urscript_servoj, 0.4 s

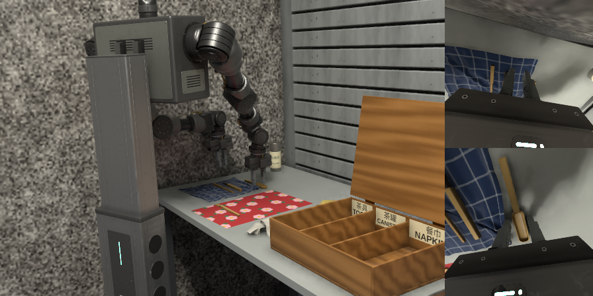R joints 59 -16 -142 13 -43 28 82, 581 -68 19, 2 5 -100, 91 -42 0, 35. L joints 25 -8 -14 67 13 -88 67, 579 118 88, 10 -5 -99, 90 -43 11, 18. Torso joints 945. Base. Camera -1254 -1230 639, 79 58 -21, 58 -81 -6
servoj([1.0323, -0.2761, -2.4849, 0.2350, -0.7421, 0.4937, 1.4258]) # right
rq_move(174) # right
servoj([0.4438, -0.1483, -0.2431, 1.1702, 0.2352, -1.5293, 1.1738]) # left
rq_move(213) # left
set_torso([0.945])
set_base([0.000, 0.000, 0.0000])

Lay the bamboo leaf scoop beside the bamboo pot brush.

servoj([1.0325, -0.2762, -2.4980, 0.2373, -0.7331, 0.5008, 1.4384]) # right
rq_move(255) # right
